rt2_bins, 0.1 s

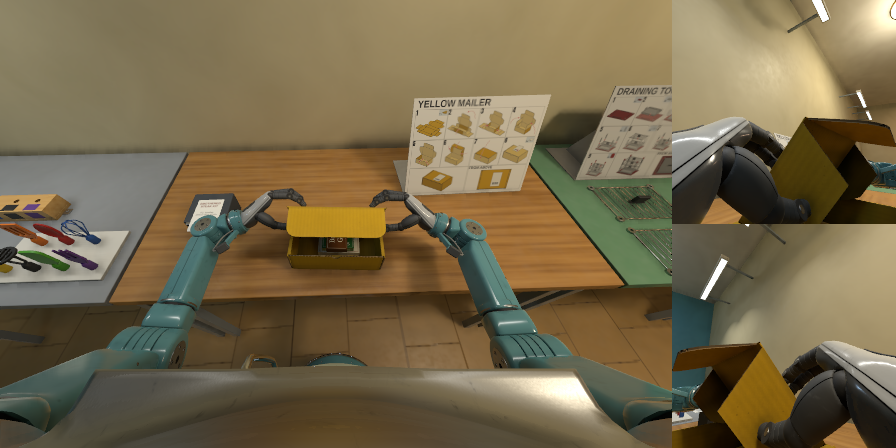R 477 -108 134, -4 94 -34, 69 27 67, 43, tips 15 18 124, 21 76 126, 4 76 125. L 481 98 134, -7 -94 -34, -68 29 -67, 44, tips 15 -17 124, 21 -76 125, 4 -76 125. Base. Head 0 55. Camera 127 0 593, 58 0 -82, 0 -100 0

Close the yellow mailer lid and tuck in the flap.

0 128 128 128 128 128 128 147 128 128 128 128 128 128 128 128 128 128 128 128 128 128 128 156 128 125 128 128 128 128 128 129 128 128 128 128 128 128
